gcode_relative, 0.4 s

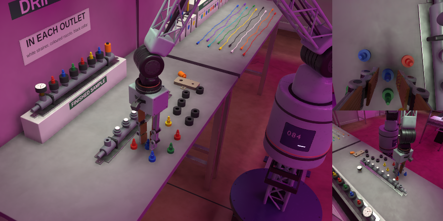R 549 -499 37, -1 1 -100, -25 -97 -1, 41. Base. Camera 1437 -3 919, -73 -35 -59, -46 89 4

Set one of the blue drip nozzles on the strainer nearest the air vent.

G91 G1 X0.0 Y0.3 Z-8.5 A-0.2 B0.0 C0.0 S40.7
